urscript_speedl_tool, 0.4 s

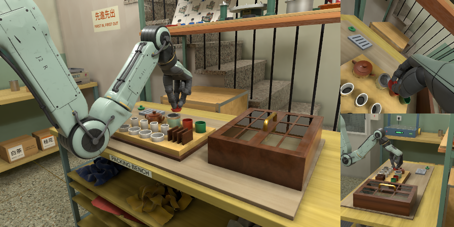R 11 214 830, -1 100 0, 57 0 82, 3, tips 19 42 148, 31 66 150, 8 63 149, -13 51 67. Base. Camera 351, -2 29 96, 100 5 0

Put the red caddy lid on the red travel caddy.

speedl(in_tool([-0.084, 0.026, 0.059, -0.01, 0.00, 0.16]), a=5)
rq_move(255)
set_thumb([0.000, 0.000, 0.000])
set_index([0.000, 0.000, 0.000])
set_middle([0.000, 0.000, 0.000])
set_ring([0.000, 0.000, 0.000])
set_base([0.000, 0.000, 0.000])
